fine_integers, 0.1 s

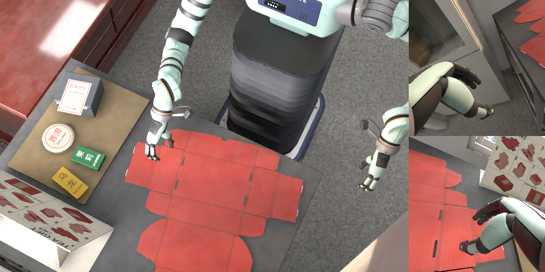R 578 -163 869, 10 34 -94, 95 -32 -1, 45, tips 13 10 105, 18 68 106, 3 68 105. L 398 393 896, 10 -23 -97, -94 -34 -1, 45, tips 13 -10 105, 18 -68 106, 3 -68 105. Base. Camera 1112 246 2420, -37 -19 -91, -45 89 0
57817,-16268,86877,-23534,-16781,-4171,4497,1273,1033,10467,1772,6788,10558,344,6792,10536,39760,39292,89580,24446,-17162,3242,4509,1281,-1009,10468,1770,-6774,10559,346,-6781,10534,0,0,0

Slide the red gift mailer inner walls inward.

62883,-16789,85890,-23650,-14872,-5708,2529,1273,2133,10467,1772,5588,10558,344,5592,10536,44028,36112,88522,24996,-15330,4375,2545,1281,-2109,10468,1770,-5574,10559,346,-5581,10534,12,-4,-6
